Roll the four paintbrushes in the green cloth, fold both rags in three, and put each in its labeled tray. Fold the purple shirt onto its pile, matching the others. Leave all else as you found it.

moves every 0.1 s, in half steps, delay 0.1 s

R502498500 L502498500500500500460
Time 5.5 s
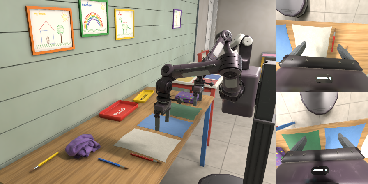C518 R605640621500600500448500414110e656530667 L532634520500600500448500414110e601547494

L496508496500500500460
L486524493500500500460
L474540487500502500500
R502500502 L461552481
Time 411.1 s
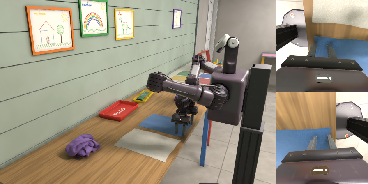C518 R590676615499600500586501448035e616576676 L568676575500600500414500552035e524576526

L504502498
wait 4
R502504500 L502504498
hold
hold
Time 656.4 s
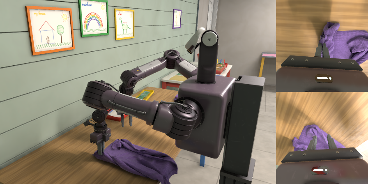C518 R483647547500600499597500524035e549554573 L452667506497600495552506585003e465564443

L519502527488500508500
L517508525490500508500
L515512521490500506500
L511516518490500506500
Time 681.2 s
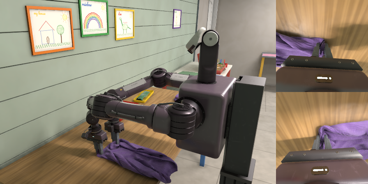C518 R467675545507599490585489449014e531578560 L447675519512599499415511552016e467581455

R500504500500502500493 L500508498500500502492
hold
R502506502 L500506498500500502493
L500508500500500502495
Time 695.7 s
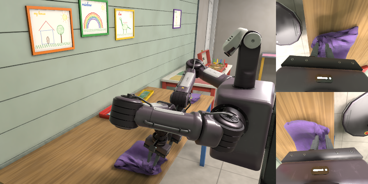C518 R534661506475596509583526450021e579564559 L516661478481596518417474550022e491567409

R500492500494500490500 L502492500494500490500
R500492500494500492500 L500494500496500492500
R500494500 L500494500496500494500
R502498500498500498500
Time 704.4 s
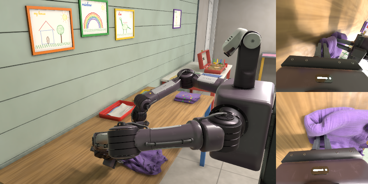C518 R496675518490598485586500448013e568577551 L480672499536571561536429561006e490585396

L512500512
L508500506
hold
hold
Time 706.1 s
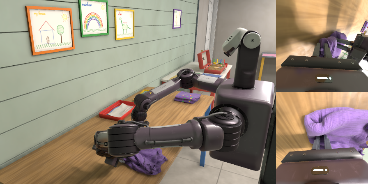C518 R496674518491598485586500448013e568577551 L481671499536572560537430561014e490584397

R504482500 L485462467490496502500
R504480500 L491468474488490500500
R506482500 L499478484486486499500
R506482502 L506484492486484497500
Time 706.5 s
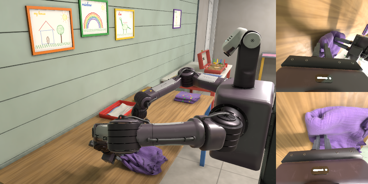C518 R496671518491598485586500448013e569575552 L478664493532576556534435568014e491578392

R506482504 L506486496486482497500
R506482502 L508488496486482497500
R506482500 L508486496486482499500
R506482500 L508486496486482499500
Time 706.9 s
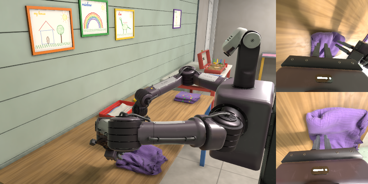C518 R497667519491598485586500448013e570573553 L479661492527581552522442579014e491575391

R508482502e498484494 L510488496486482497500
R508484504502500500500e500484496 L510488496486482497500
R508484502 L508486496486484499500
R510484502502500500500 L508486496486484499500
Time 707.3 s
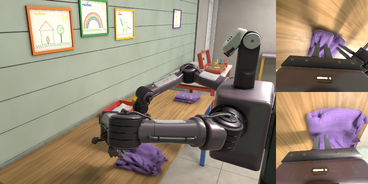C518 R498664519491599486586501448013e571570553 L481659491522586546509451587014e492573391

R510484504504500500500 L508488496486482497500
R510484504 L508488494486482497500
R510482502502500500500 L508488494486482497500
R510484502502500500500 L510486496486482499500
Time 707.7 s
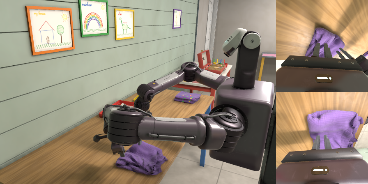C518 R499661520491599488586502448013e572568554 L482656489518590540496460592014e492571393

R512484502502500500500 L510486496486482499500
R512484504502500500500 L508486494486482497500e501480522
R512484504502500500500 L508488494486482497500e501480524
R512486502504500500500 L510488494486484497500e499492522
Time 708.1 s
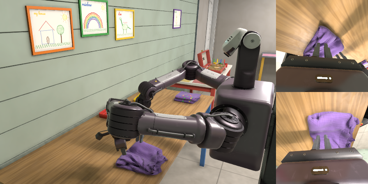C518 R501657520491599489586503448013e574566555 L483654488515594532482471594014e492567395

R512486502 L510486494486484497500e499494522
R514486501502500500500 L510488494486482499500e501490524
R514486501502500502500 L512488498486482499500
R514486501504502502500 L514490497490480500500
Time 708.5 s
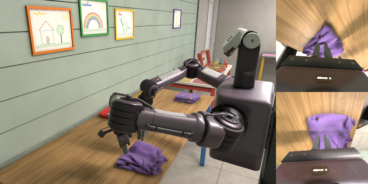C518 R504654520491599491586504449013e575564556 L485651487513596524469481593014e492565399

R514488501 L514492499492478502500
R514488499502500500500 L514496499494478504500
R516488499502498500500 L514496501494480504500
R516488499504496500500 L514494501494480502500
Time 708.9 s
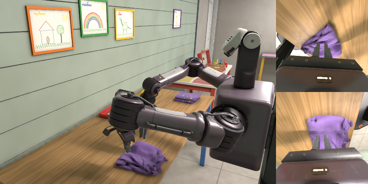C518 R506652521490599494585505448013e577562557 L487650487508598520454485588014e492564401

R516490499504496500500 L516494501494478504500
R514490499502496502500 L516496499494478504500
R516490497502494502500 L516496499494478504500
R516492497504494500500 L516494501494478504500
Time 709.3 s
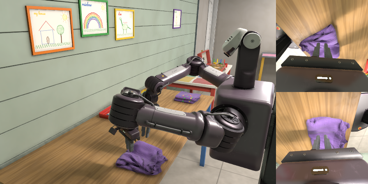C518 R509650521489599496587507451013e579561558 L490649487502599517441488580014e492563403

R516494497504496500500 L516494501494480502500
R516494497504496502500 L514496499494480502500
R516494497 L512498498496482502500
R514496497502498500500 L512496500496486502500e503490516
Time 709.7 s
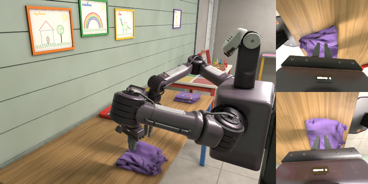C518 R512649520489599498589509455013e581559559 L493648488498599512429490570014e492563407

R510498498502496500500 L508496500496490502500e505484518
L504498500498494502500e504488512
hold
hold
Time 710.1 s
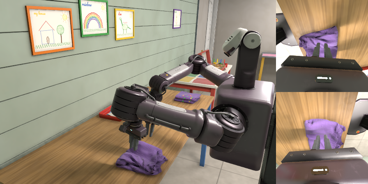C518 R514648520489599499589510456013e582559559 L494648488496599510425490565014e493560409

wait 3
L502500498
hold
hold
L502498498
hold
R504498498500500500540 L504500498500500500540
R510506492498502500500 L514506493500498498540
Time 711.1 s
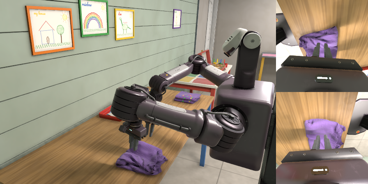C518 R514648520489599499589509456013e582559559 L494648488496599510425490565014e493560409

R517514483496504498500 L526514489502494496540
R525520473494504498500 L536520487502492494540
R531524469492504498500 L541524484502490492540
R533528467490506498500 L545528482502490490528
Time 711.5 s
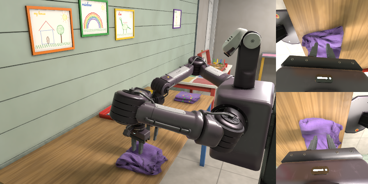C518 R518652516490599495588507454039e582561560 L500652485499599511421493561035e492562407

R531528467490506498500e502520508 L545528482502490490500
R529530469492504498500e500518506 L543530482502488490500
R529534471492504498500e500522506 L539534483502488490500
R525538475494504498500 L534540487502492494500
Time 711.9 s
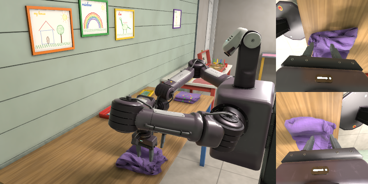C518 R524659509491599489587502450053e583565562 L509659482506599513416498554056e491567404

R519540481496502498500 L526544489502496496500
R514542489 L518544491
R508538494 L510540494
R506532496 L508532496
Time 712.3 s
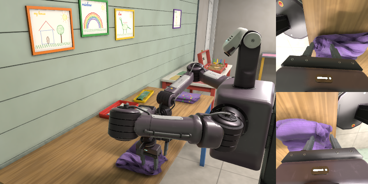C518 R528668506492599487586500449053e582571563 L514669480508599514414500552056e490573403

R504522498 L506524498
R504512498 L504512498
hold
L502500498
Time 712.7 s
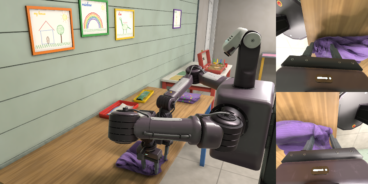C518 R528672505492599487586500449053e581574563 L515673479508599514414500552056e490576404

hold
R502498500500500500460 L502500500500500500460
R502498500500500500460 L502500500500500500460e500492506
R502498500500500500460 L502500500500500500460e500494506
hold
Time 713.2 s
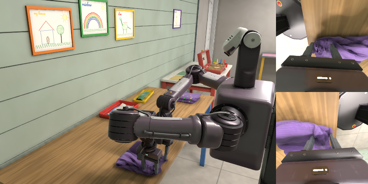C518 R528672505492599487586500449053e581574563 L515673479508599514414500552056e490576404

R502500500500500500460
R502500500500500500490 L502498498500500500490
R502500500500500500490 L502498498498500500490
R502498498500500500494 L502498500500500500492
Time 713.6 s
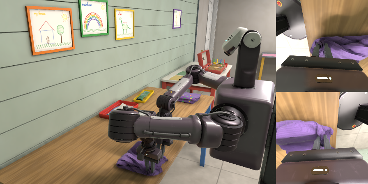C518 R528672506492599487586500449011e581574563 L515673479508599514414500552017e490576404

R502498498500500500494 L502500500500500500490
R502500500500500500494 L502500500500500500490
R502500500500500500490 L502500500500500500490
R502500500500500500495 L500498500500500500490
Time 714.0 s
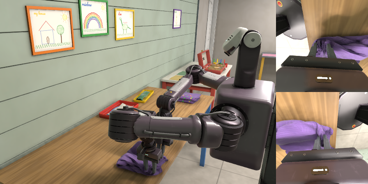C518 R528672505492599487586500449010e581574563 L515673479508599513414500552032e490576405

R502498500500500500495
R502498500500500500495 L502498500500500500490
L502500498500500500490
L502500498500500500490
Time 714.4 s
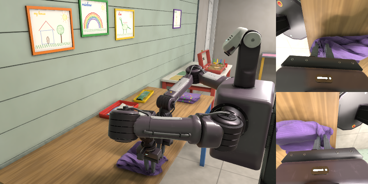C518 R528672506492599487586500449010e582574563 L515673479508599513414500552022e490575405

L502500500500500500490
L502498500500500500494
L502498500500500500494
R502500498500500500490 L502500498500500500494
hold
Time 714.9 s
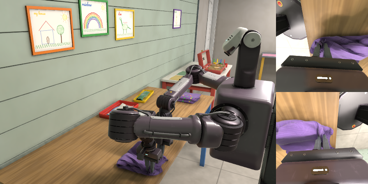C518 R528672506492599487586500449005e582574563 L514673479508599513414500552012e490576404

hold
L502498500
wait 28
R500498500 L500500500
R498498502 L498498502
R496498502 L498498502
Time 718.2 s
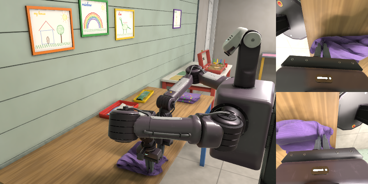C518 R528672505492599487586500449005e581574563 L514673479508599513414500552007e490576404

R496498502 L496498502
R496498502 L496498502
R496498504 L496498504
R496498504 L496498504
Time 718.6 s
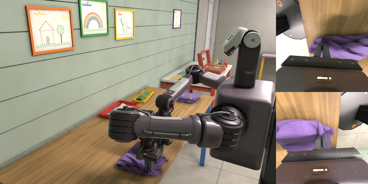C518 R527672506492599487586500449005e581574563 L513673480508599513414500552007e490576405

R496498502 L496498502
hold
R500498500
L500500500
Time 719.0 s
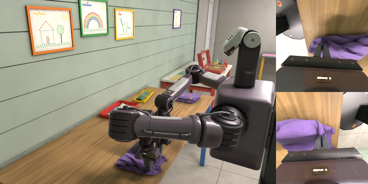C518 R526672507492599487586500449005e581574562 L512673481508599513414500552007e490575405

R500500500
R500500500
L502498500
hold
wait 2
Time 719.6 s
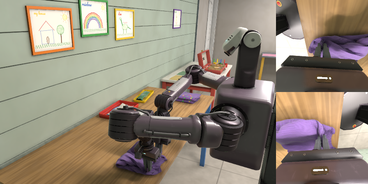C518 R526672507492599487586500449005e581574562 L512672481508599513414500552007e490575405

hold
R492484506502500504500 L492484506502500504500
R482470513504500508500 L480468513504500508500
R478464513504502508500 L476462513504500508500
R478466513504502508500 L478464513504500508500
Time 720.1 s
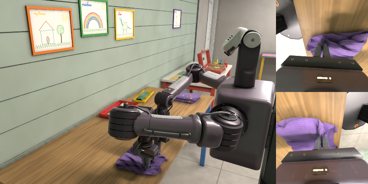C518 R523668509489599489586504449005e582572563 L509668483505599515415496552007e490574405

R479466515506500508500e502476496 L477464515506500508500
R480468513506500508500 L478466513504500508500e504478502
R488480506 L488478506502500506500e502484504
R498492502500500502500
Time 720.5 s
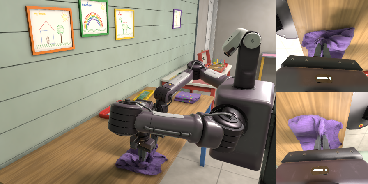C518 R518661511484598492585510448005e582567562 L504661485499598518415490552007e491570404

L502500500
hold
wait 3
R500496500 L500496500
R496486504504500504500 L496486504502500504500
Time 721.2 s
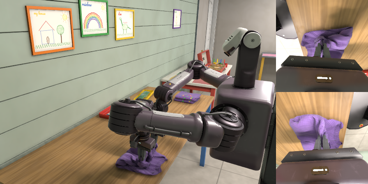C518 R518661511483598492585510449005e583567562 L504661486499598519415489552007e491569404

R490476508506500508500 L490474508504500508500
R486464511508500512500 L484464511506500512500
R483456515509500514500 L481456515507500516500
R479454517511500514500 L477454517509500516500
